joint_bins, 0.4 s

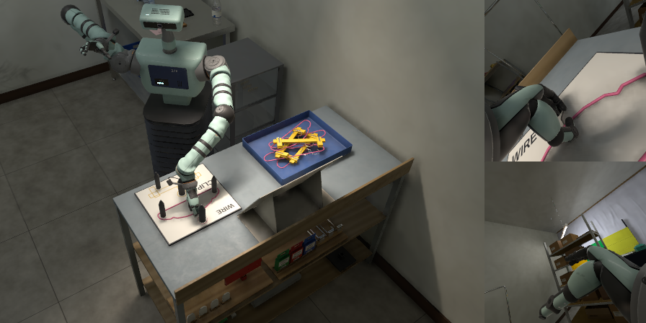R joints 26 133 24 140 -163 66 -24, 407 -180 1411, 80 60 -6, 54 -67 51, 81, tips 13 -10 103, 18 89 104, 3 90 105. L joints 84 37 -97 57 -144 65 -102, 686 234 843, 8 0 -100, -82 -57 -7, 8, tips 15 -25 90, 15 -54 92, 5 -37 61. Torso joints 250. Base. Camera 1881 590 2349, -71 -9 -69, -14 99 2

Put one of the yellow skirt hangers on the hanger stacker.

128 128 128 128 128 128 128 255 128 128 128 128 128 128 128 128 128 154 148 127 155 139 149 114 25 128 128 128 128 128 128 128 128 129 128 128 128 128
